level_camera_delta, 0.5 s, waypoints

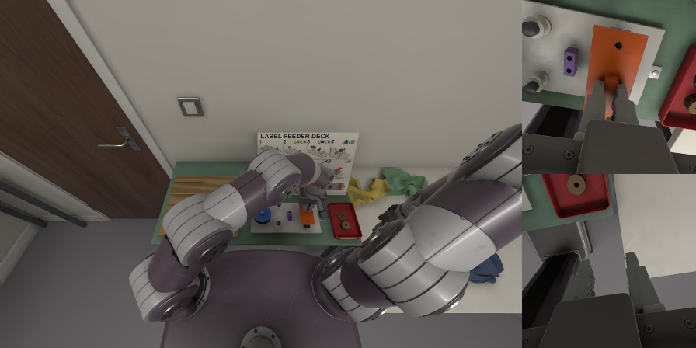R 402 637 211, 0 100 1, 100 0 1, 39. L 183 724 342, 0 100 1, 100 0 0, 13. Base. Head 0 55. Camera 1681, 0 82 57, 100 0 0

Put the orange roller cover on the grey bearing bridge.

R500500500 L503508499500500499487 B500500500 E500500
